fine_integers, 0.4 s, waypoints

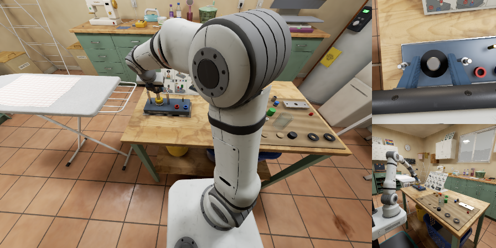R 557 273 142, 50 -6 -87, -11 -99 1, 43. Base. Camera 0 147 527, 63 -3 -77, -5 -100 0
55662,27286,14203,29962,-1691,8045,4271,0,0,0

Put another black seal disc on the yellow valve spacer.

55583,27287,9351,29970,-1689,8056,3295,1,-1,0
